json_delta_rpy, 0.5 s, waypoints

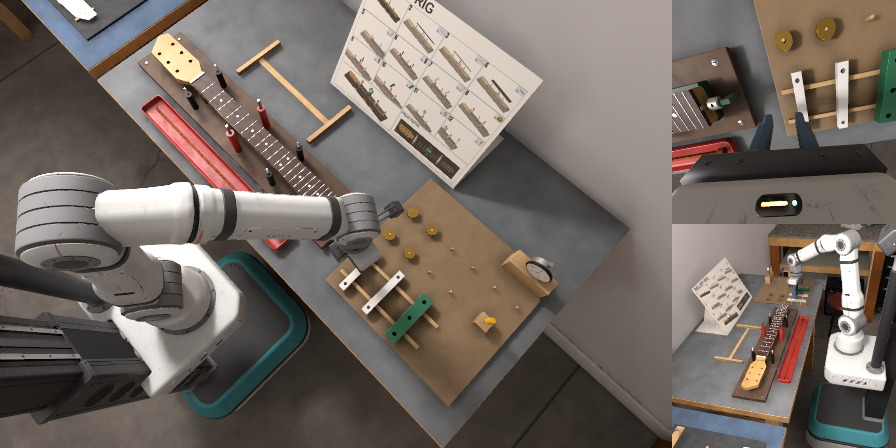R 406 -230 66, 0 1 -100, -13 -99 -1, 31. Camera 251 -363 891, 20 23 -95, 72 -70 -2

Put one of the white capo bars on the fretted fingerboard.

{"arm": {"position": {"x": -3.8, "y": -29.7, "z": -24.0}, "rotation": {"roll": -0.3, "pitch": 0.1, "yaw": 7.9}}}
